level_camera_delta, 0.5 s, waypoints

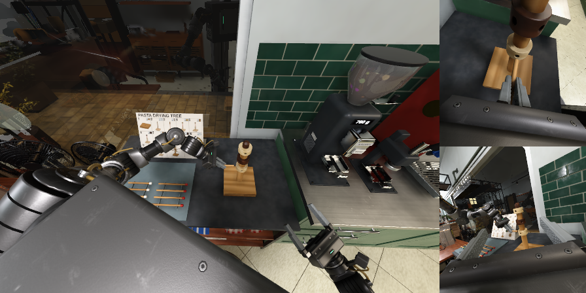R 267 518 145, -52 -24 82, 85 0 53, 110. L 19 636 431, 71 71 -2, -3 0 -100, 9. Base. Camera 1610, 0 75 66, 100 0 0

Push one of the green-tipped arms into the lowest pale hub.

R500500500 L505500500500500500491 B500500500
